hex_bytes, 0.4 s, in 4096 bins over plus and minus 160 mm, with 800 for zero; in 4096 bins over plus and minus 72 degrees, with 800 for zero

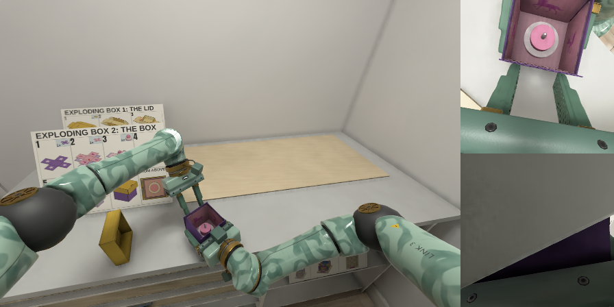R -90 495 334, -66 17 73, -74 1 -68, 87. L -113 447 361, 28 91 -31, -74 0 -68, 40. Base. Camera 530, 0 56 83, 100 0 0

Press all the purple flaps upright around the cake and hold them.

8037FE7FB8027FD80220F800800800800800800A31800800800
